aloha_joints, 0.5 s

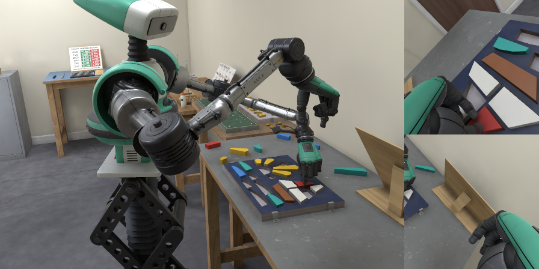R joints 72 69 -46 109 86 -80 8, 476 -262 1219, 1 0 -100, 87 49 1, 27, tips 15 18 125, 15 76 126, 7 44 74, -10 40 66, -21 39 60. L joints 65 29 -79 56 110 -61 -76, 545 110 890, 0 -1 -100, -3 100 -1, 0, tips 15 -35 124, 16 -58 125, 6 -44 74, -10 -41 66, -21 -39 60. Torso joints 364. Base. Camera 233 -1201 1522, -4 95 -32, 100 2 -5
[1.142, 0.503, -1.377, 0.976, 1.913, -1.070, -1.322, 0.00, 0.015, -0.035, 0.124, 0.016, -0.058, 0.125, 0.006, -0.044, 0.074, -0.010, -0.041, 0.066, -0.021, -0.039, 0.060, 1.264, 1.198, -0.805, 1.908, 1.507, -1.391, 0.138, 0.28, 0.015, 0.018, 0.125, 0.015, 0.076, 0.126, 0.007, 0.044, 0.074, -0.010, 0.040, 0.066, -0.021, 0.039, 0.060, 0.364, 0.000, 0.000, 0.000]

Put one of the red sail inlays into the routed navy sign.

[1.167, 0.539, -1.368, 1.046, 1.899, -1.088, -1.268, 0.00, 0.015, -0.036, 0.124, 0.016, -0.058, 0.126, 0.006, -0.044, 0.074, -0.010, -0.041, 0.066, -0.021, -0.039, 0.059, 1.264, 1.199, -0.805, 1.910, 1.507, -1.391, 0.139, 0.28, 0.015, 0.018, 0.125, 0.015, 0.076, 0.126, 0.007, 0.044, 0.074, -0.010, 0.040, 0.066, -0.021, 0.040, 0.060, 0.364, 0.000, 0.000, -0.001]
